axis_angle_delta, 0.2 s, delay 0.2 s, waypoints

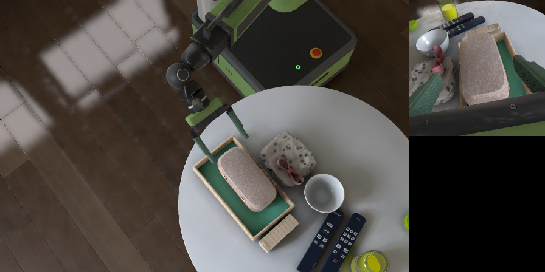R 392 -567 161, 87 -1 -50, -2 -100 0, 110. Camera 744 -854 1616, -28 17 -95, 63 78 -5

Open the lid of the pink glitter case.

position: 0.0 0.0 -2.8; rotation: -0.01 -1.00 0.01 0.9
